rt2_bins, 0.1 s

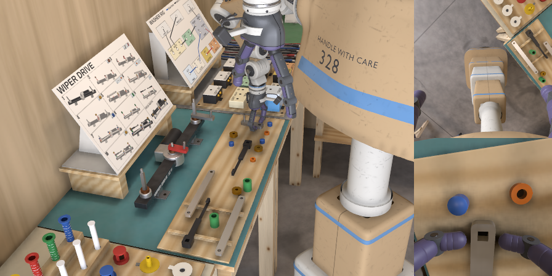R -98 -579 -2, 0 0 -100, 88 47 0, 32, tips 0 -25 130, 0 23 130. L 346 21 526, 0 0 -100, 0 -100 0, 126, tips 0 75 146, 0 -74 147. Base. Camera 802 607 915, -42 -73 -54, -84 54 -7

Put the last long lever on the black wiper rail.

0 128 128 128 128 128 128 195 128 130 128 128 126 128 128 128 128 128 128 128 0 128 128 128 128 128 128 128 128 128
